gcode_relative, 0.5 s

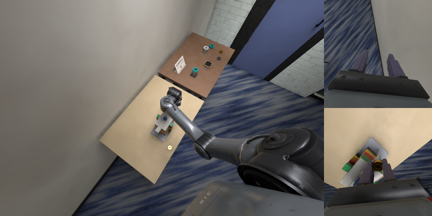R 443 -337 185, 0 -1 -100, -36 -93 0, 27. L 304 766 418, 3 65 -76, 100 -4 0, 54. Base. Head -41 65. Camera 206 -39 1019, 32 -27 -91, -65 -76 0

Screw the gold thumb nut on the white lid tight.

T1 G91 G1 X0.0 Y0.0 Z0.0 A0.0 B0.0 C-0.6 S39.9
